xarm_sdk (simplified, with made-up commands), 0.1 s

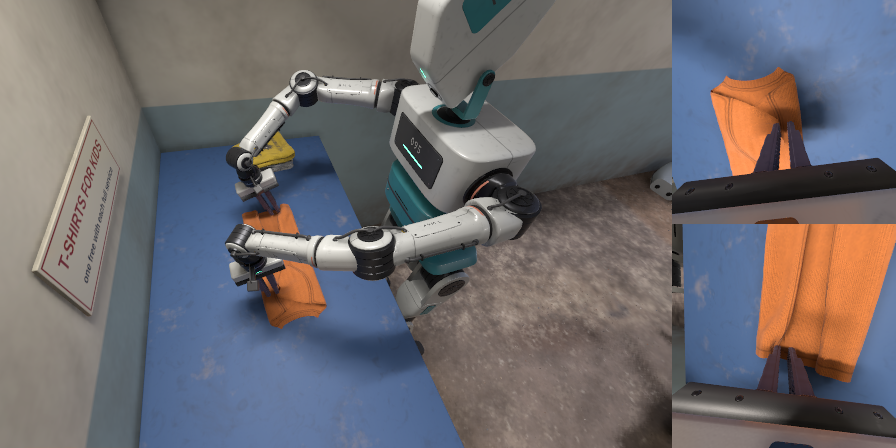R 477 -249 26, -32 -2 -95, 95 3 -32, 14. L 547 72 34, -17 -1 -98, 98 4 -17, 13. Base. Camera 570 531 858, -26 -60 -76, -94 32 8
right.set_servo_cartesian([477.4, -249.2, 26.3, -161.2, 0.2, 92.2])
right.set_gripper_position(91)
left.set_servo_cartesian([546.5, 72.0, 34.1, -169.9, -0.1, 92.3])
left.set_gripper_position(89)
base.move(0.0, 0.0, 0.0)

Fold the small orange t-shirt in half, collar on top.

right.set_servo_cartesian([486.6, -249.6, 24.6, -165.2, 0.0, 92.2])
left.set_servo_cartesian([554.0, 72.8, 34.2, -172.4, 0.1, 92.3])
base.move(-0.1, 0.0, 0.0)
